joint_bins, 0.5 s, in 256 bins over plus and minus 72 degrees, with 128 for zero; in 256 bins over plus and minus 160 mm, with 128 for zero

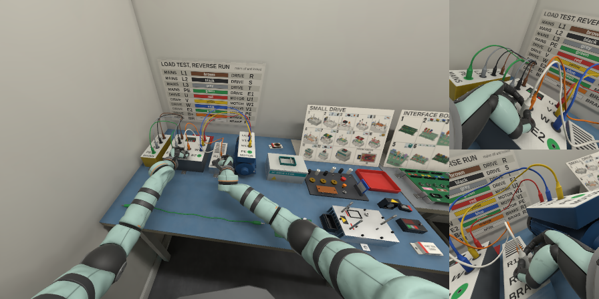R joints 42 11 -39 69 -19 -57 164, 665 -52 74, 75 54 -39, 58 -81 0, 2, tips 15 29 90, 15 48 92, 6 38 52. L joints 41 11 -13 66 12 -28 97, 703 102 104, 57 -73 -38, -79 -61 0, 2, tips 15 -28 90, 16 -49 91, 6 -38 52. Torso joints 267. Base. Head -7 36. Camera 133 -10 603, 74 -10 -66, -12 -99 1

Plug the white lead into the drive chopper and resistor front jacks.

128 128 128 126 127 128 128 0 129 130 126 129 126 126 128 128 128 133 130 126 129 137 103 128 0 129 120 123 130 135 122 128 128 128 128 128 128 128 128 128
